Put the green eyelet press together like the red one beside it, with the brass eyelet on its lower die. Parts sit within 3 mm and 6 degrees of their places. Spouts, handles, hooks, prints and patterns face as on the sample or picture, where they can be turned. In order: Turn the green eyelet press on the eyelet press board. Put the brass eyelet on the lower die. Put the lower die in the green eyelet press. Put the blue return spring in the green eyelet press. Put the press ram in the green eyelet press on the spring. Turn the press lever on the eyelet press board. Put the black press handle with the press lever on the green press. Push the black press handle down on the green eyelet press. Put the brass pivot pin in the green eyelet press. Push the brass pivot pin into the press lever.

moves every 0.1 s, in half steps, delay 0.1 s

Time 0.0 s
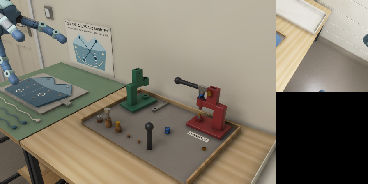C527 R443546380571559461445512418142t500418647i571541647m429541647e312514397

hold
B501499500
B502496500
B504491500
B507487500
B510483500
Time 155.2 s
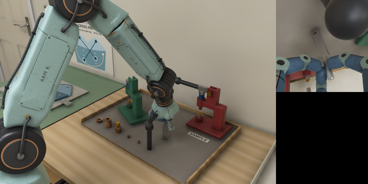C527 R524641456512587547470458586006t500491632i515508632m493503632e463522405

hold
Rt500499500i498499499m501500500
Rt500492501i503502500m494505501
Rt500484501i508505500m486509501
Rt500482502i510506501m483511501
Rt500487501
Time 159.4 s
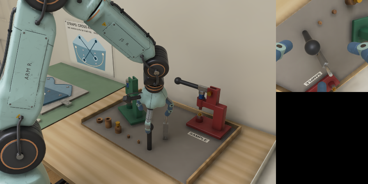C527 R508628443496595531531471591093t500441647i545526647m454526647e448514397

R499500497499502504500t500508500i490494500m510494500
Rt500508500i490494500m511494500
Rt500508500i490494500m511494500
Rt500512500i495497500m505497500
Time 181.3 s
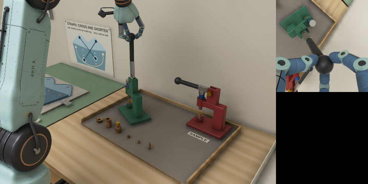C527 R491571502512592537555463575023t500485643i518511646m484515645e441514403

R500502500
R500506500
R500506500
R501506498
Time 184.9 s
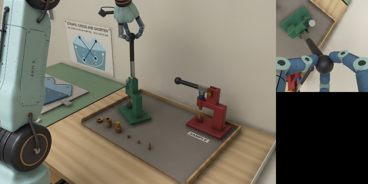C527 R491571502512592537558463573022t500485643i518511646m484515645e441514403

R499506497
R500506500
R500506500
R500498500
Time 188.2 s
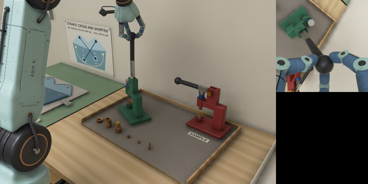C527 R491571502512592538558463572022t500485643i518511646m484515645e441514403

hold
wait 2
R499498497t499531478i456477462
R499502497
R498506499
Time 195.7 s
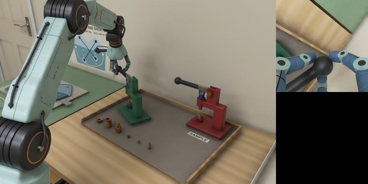C527 R473622540502595531556473579025t500480647i518511647m482510646e448538440

hold
hold
R500502500i497498499
R500506500
hold
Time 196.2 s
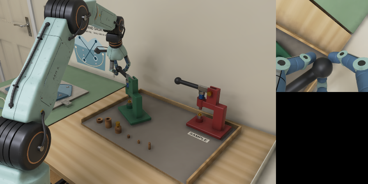C527 R473622540502595531556473579024t500480647i517510646m482510646e448538441

hold
hold
Rt500488500i510505500m490506500
Rt500484500i516509500m487508500
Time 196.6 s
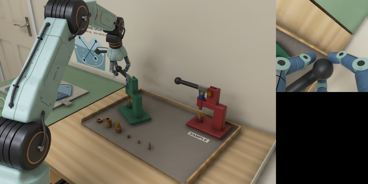C527 R473623540502595531556473579027t500478647i518510646m481511646e448538441

Ri516509500m488507500
Ri509505500
Ri503502500
hold
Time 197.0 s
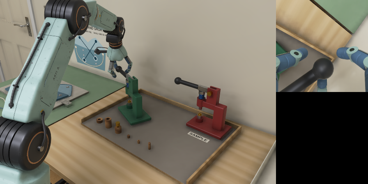C527 R473623540502595531556473579056t500464647i531518647m469518646e448538441

Ri499500501
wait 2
R499494497
R500486496
R499476491
R500468489
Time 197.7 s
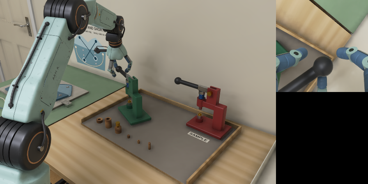C527 R473621539502595531556473579055t500464647i531518647m469518646e448537440

R500456483
R500450472501502498500t500505500i495497500m505497500
R499462444503504493500m508495500
R500480419506504489500t500505500i495497500m504498500
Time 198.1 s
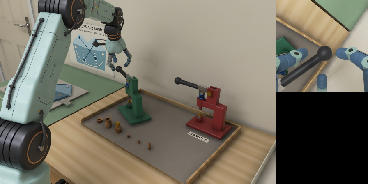C527 R473611532505594532556471577048t500468647i528516647m473516647e445529431

R501492404507504488500t500505500i495497500m504497500
R503498399505504487500t500503500i498499500m501500500
R503500399502504490500t500510497i487492495m513493496
R503502399t500503500i498499500m502499500
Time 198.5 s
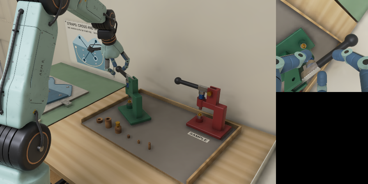C527 R474610513513592537555463575040t500472647i524514647m476514646e442519417

R505510401494502498500t500510496i487492494m512493495
R505524406492502499500t500497502i504502502m496502502
R503546418486502503500t500497501
R503564429481500506500
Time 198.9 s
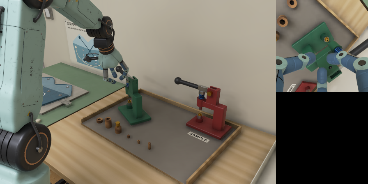C527 R475614492515593533556464575025t500478645i517510645m483510645e438513401

R505578442478500507500
R504584450478500509500
R502584454478500509500
R503578458478502507500
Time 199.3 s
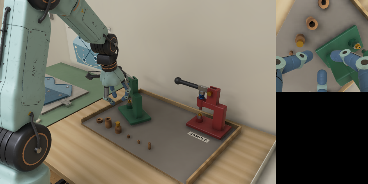C527 R475631479509598518557480580035t500474646i522513647m478513647e440514405

R502562467483502506500
R502542477488500504500
R500522487
R500508496497500501500
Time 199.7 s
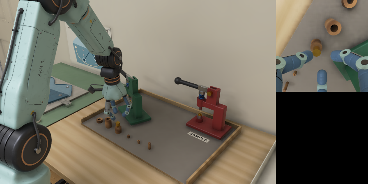C527 R475643472506600507558491581035t500474646i522513647m478513647e445518412

hold
hold
R500518496
R499536491
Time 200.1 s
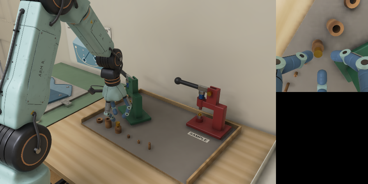C527 R475644472505600507558492581035t500474646i522513647m478513647e445519413

R500540494
R501534498
R500520500
hold
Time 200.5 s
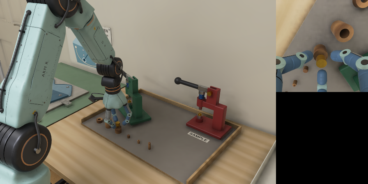C527 R475652470505600506558492581035t500474646i522513647m478513647e448522418

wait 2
Rt500505500i495497500m504497500
hold
Rm505497500
Rt500505500i495497500m505497500
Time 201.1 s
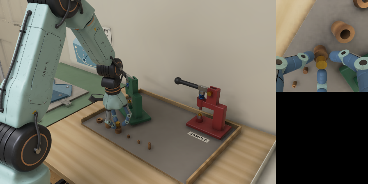C527 R475652470505600507558492581027t500478646i518510647m481511647e448521418

Ri495497500m505497500
Rt500504500i495497500m505497500
Rt500505500i495497500m505497500
Ri495497499m505497499
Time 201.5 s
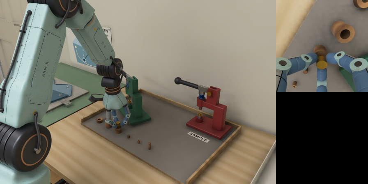C527 R475652470505600507558492581017t500483646i514508647m486508647e448521418

Rt500504498i494496496m506497496
Rt500512493i483490489m517490489
Rt500520487i474485480m526485480
Rt500522486i472484478m527485479
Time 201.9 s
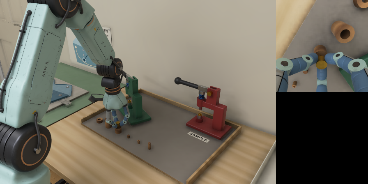C527 R475652470505600507558492581013t500484646i512507647m488507646e448521418

Rt500521488
Ri473484479m526485480
hold
hold
R498482499502500501500
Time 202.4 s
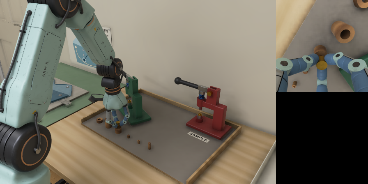C527 R475652470505600507558492581011t500485645i511507646m489507646e448521418

R499464497
R499452497
R499446502498496499500
R497450509485482494500
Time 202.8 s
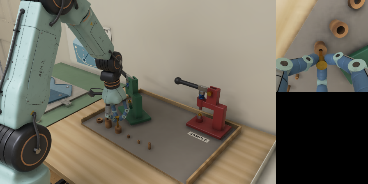C527 R475644470505600507558491581011t500485645i511507646m489507646e445519413

R494460517472466490500
R492472521463456486500
R494482521459454485500
R494486523459454483500
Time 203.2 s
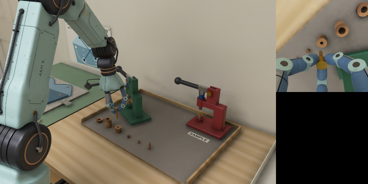C527 R474636473514598488534507594011t500485645i511507646m489507646e443519415

R492488522459452483500
R490488522460452481500
R490488520463452480500
R491488518466454477500
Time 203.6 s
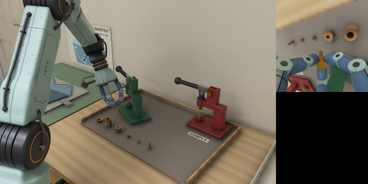C527 R473632478538586467499536593011t500485645i511507646m489507646e440526429

R489488517469454475500
R489490517471454474500
R492490516472454472500
R492490516474454473500
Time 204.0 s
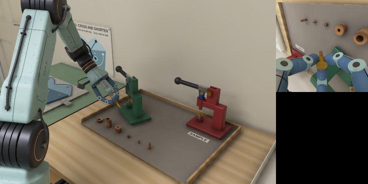C527 R472629482566568467477559578011t500485645i511507646m489507646e433530436

R492490516474454473500
R493490514476456472500
R491490514481456471500
R493488512485454471500
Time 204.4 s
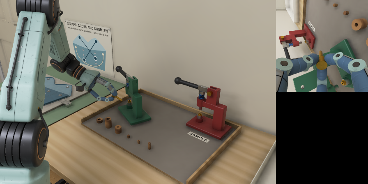C527 R471626486586548483468577556011t500485645i511507646m489507646e428532439

R493490512487454472500
R496490511490454471500
R496490511492456471500
R495490513493454472500
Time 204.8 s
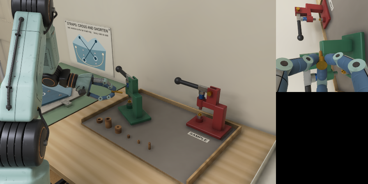C527 R470623489595528512470588538011t500485645i511507646m489507646e425532439

R495490513493454472500
R501490513493458472500
R509490516494462476500
R522494517497476486500
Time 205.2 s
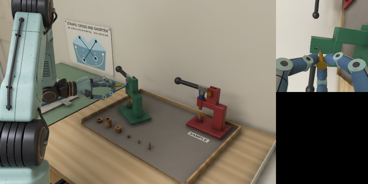C527 R470620493590511542478594524011t500485645i511507646m489507646e426533439

R532498516498490493500
R524500511
hold
hold
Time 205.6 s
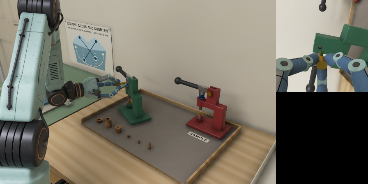C527 R474620496589508546479595523011t500485645i511507646m489507646e429533440

hold
R506500502502500501500
R511502504503500499500
R513502505
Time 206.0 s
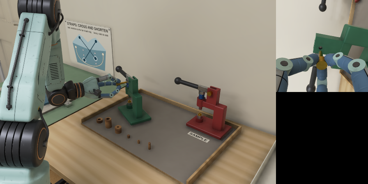C527 R475620496589508546480595524011t500485645i511507646m489507646e429534440

R511502504501500498500
R507500503
hold
hold
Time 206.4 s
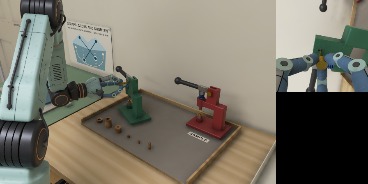C527 R477620497589507546480595524011t500485645i511507646m489507646e430534441

hold
R501500498
R503500499
R504500501i473483478m525485481
R506500502
R506500502
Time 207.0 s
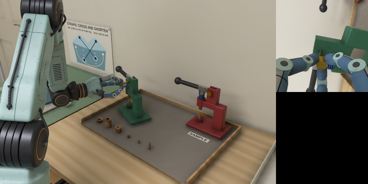C527 R478620497589507546480595524011t500485645i511507646m489506646e431534441

R507500503
R507500505
R509500505
hold
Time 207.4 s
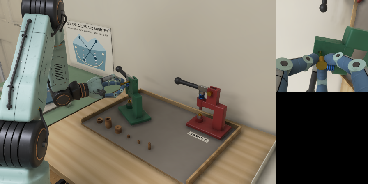C527 R478620497589507546480595524011t500485645i511507646m489506646e431534441

R500500500
hold
hold
hold
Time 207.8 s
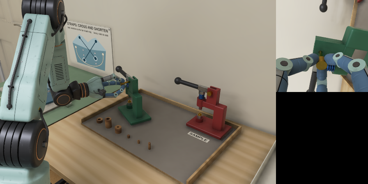C527 R479620497589507546480595524011t500485645i511507646m489506646e431534441

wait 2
Rt500515492i480488486m519489488
R501500498t500505498i494496497m506497497
Rt500499500i501501500m499501500
Rt500497500i503502500m497502500
Rt500495500i505503500m495503500
Rt500489500i510505500m490505500
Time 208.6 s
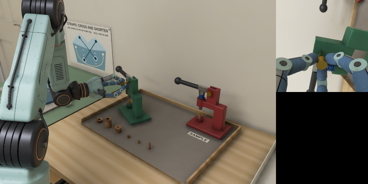C527 R479620497589507546480595524016t500483646i513508646m487508646e431534441

Rt500492500
Ri506503500m494503500
Rt500500501m498501501
hold
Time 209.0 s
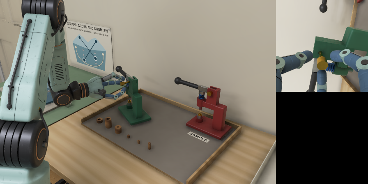C527 R479620497589507546480595524035t500474646i522513646m478512646e431534441

hold
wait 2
R480498490
R462496482502504501500t500494500i504503501m495503500
R464488487511520504500t500482500i515509501m485509500
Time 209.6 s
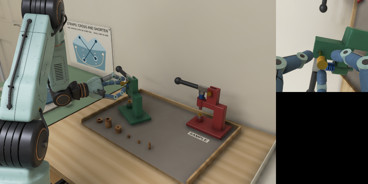C527 R477620496589507546480595524035t500475647i523513646m478512647e430534441

R482482497520536510500t500471500i524514501m475515500
R495478502525546514500t500465500i531518500m469518500
R504476506525550514500t500462499i534520499m466520499
R505476508525550514500t500472500i527516499m473516499
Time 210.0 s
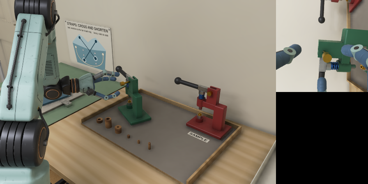C527 R473617494596508525482590540087t500447648i544525648m456525648e425534441

R507478509527550514500
R508476507527550512500t500494499
R510476508527550514500
R510474508529550515500
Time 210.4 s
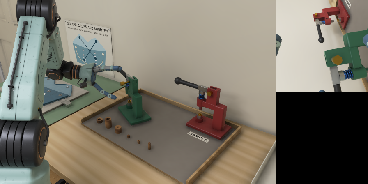C527 R474612495598516490493578562142t500419647i571541647m429541647e425537444

R510474508529548515500
R510472508530548516500
R511472506531548514500
R511472506531548514500
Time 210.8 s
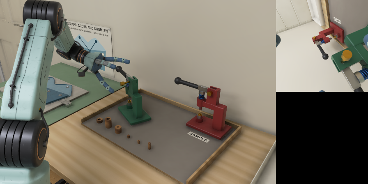C527 R476605496583536457515560578142t500418646i571541647m429541647e430541448

R513474505530546516500
R515476506532546516500
R515478506534546517500
R517480506534546517500
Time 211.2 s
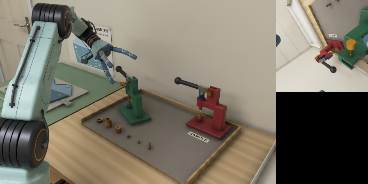C527 R478601497562554443535546582142t500418646i571541647m429541647e435543449

R521484508534546517500
R522490508534544517500
R525496507536542518500
R525496507536540518500
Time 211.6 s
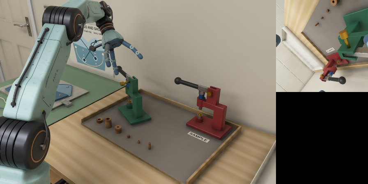C527 R481598498533576444558531576142t500418646i571541647m429541647e443545449

R525498507535540520500
R527504508537542520500
R531510509538540518500
R536530511538538518500
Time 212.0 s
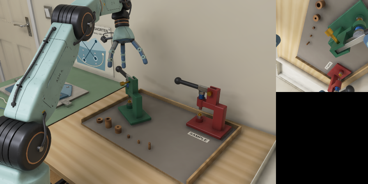C527 R486599501506592461576521561142t500418646i571541647m429541647e452543444

R539548515536534518500
R534552513529526515500
R526542510522518510500
R515524506513510505500
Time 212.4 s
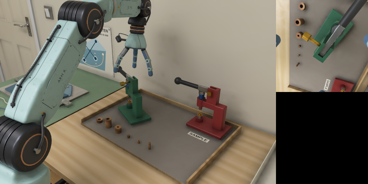C527 R493609504485598488588518544142t500418646i571541647m429541647e460540436

hold
hold
hold
R493516495
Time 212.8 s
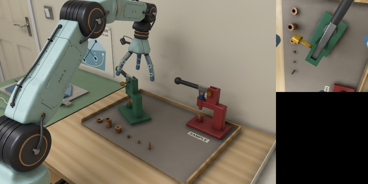C527 R495611505484598492589518542142t500418646i571541647m429541647e460539436

R489530494
R491538497
R496538499
R504534501
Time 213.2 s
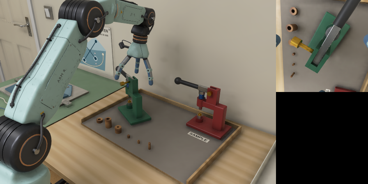C527 R493616504484598492589518542142t500418646i571541647m429541647e460539436

R507524503
R506512502
R502504501
hold
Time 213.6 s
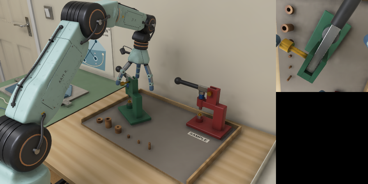C527 R494622504484598492589518542142t500418646i571541647m429541647e461540437

hold
Rt500506501i495497500m505497500
Rt500513500i490494500m511494500
hold
Rt500498500i492495499m509495499
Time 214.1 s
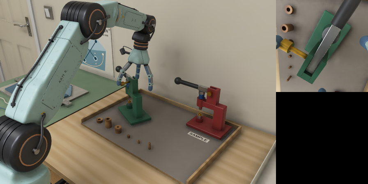C527 R494622504484598492589518543129t500425646i562536647m438536647e461540437

Ri492495499m509495499
Ri491495500m509494500
Ri490494500m510494500
Ri490494500m511494500
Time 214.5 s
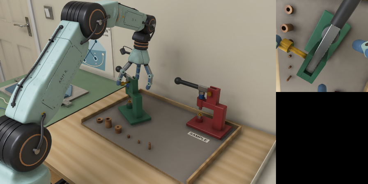C527 R494622504484598492589518542117t500420646i552530647m448530647e461540437

Ri490494500m510494500
Ri490494500m510494500
Ri490494500m510494500
Ri490494500m510494500
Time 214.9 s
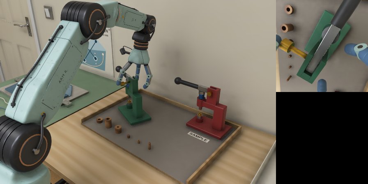C527 R494622504484598492589518542101t500420646i542524647m459524647e461540437

Ri490494500m510494500
Ri489494500m510494500
Ri489494500m511494500
Ri489494500m511494500
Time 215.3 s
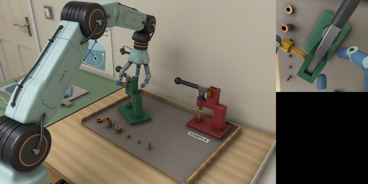C527 R494622504484598492589518542083t500419646i530517647m471517647e461540437

Ri489494500m511494500
Ri489493500m511494500
Rt500513501i498499499m501499499
Rt500518501i497498497m503498497
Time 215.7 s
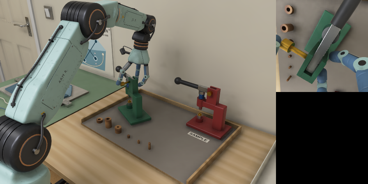C527 R494622504484598492589518542063t500421646i517510647m483510647e461540437

Rt500521501i495497495m505497495
Ri494496496
hold
hold
